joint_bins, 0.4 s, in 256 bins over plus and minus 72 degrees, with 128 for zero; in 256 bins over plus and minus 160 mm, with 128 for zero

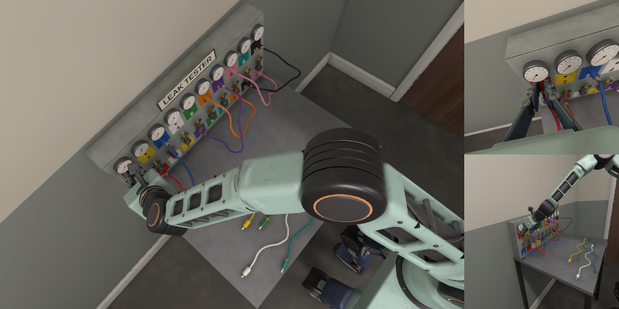R joints -14 48 23 89 74 -36 -66, 734 271 211, 79 -1 -61, -2 -100 0, 13. Torso joints 406. Base. Camera 319 224 938, 30 -21 -93, -75 -65 -10

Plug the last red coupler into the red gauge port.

128 129 127 126 126 129 129 51 128 128 128 128
